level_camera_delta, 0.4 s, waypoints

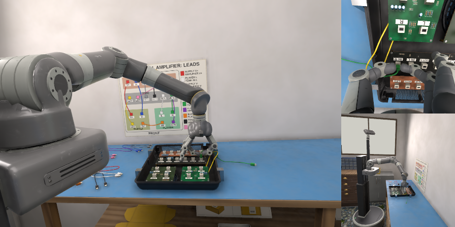R 117 384 854, 0 100 1, -99 0 14, 9, tips 0 -17 158, 30 95 176, 0 15 161, -30 94 176. Base. Camera 437, -2 19 98, 100 8 0

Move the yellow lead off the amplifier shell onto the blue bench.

R498461492500500501505t500498500i500525485m500502499r500527484 B500500500
